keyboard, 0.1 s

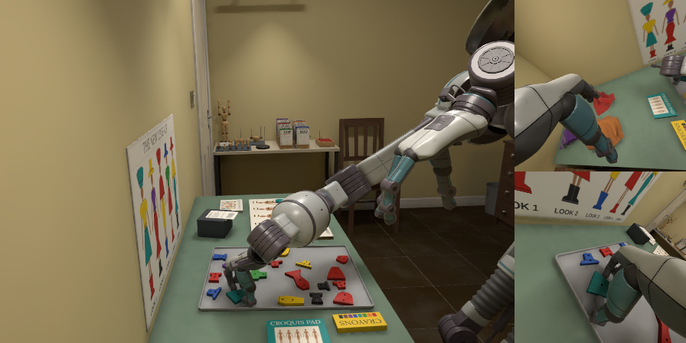R -62 641 980, -1 100 3, -52 -3 85, 29, tips 24 24 134, 24 92 135, 9 54 93. L 277 242 640, -2 100 -1, 93 3 36, 119, tips 22 14 152, 30 -130 154, 6 -130 154. Base. Camera 645, -1 26 96, 100 2 0

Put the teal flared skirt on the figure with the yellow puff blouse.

R> f1 x6 thumb 0 2 -1 index 1 -2 -1 middle 0 0 -1
